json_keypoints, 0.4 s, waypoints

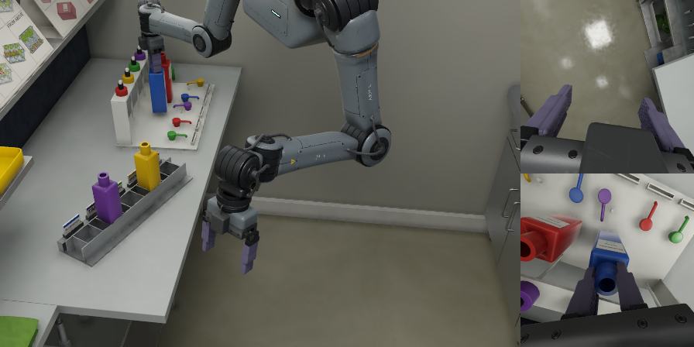R 155 -701 202, 0 0 -100, -2 100 0, 28. L 343 351 295, 16 7 -99, 42 -91 0, 94. Base. Camera 693 1194 1183, -36 -72 -60, -90 44 1
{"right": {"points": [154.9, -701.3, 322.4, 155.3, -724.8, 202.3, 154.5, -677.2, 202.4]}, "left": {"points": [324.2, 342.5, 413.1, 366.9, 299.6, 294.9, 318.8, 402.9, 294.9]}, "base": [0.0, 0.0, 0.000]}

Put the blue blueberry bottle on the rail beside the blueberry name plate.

{"right": {"points": [217.3, -599.8, 342.9, 221.8, -609.1, 223.0, 213.0, -591.1, 222.9]}, "left": {"points": [324.3, 342.8, 412.8, 367.1, 299.8, 294.6, 319.0, 403.1, 294.6]}}
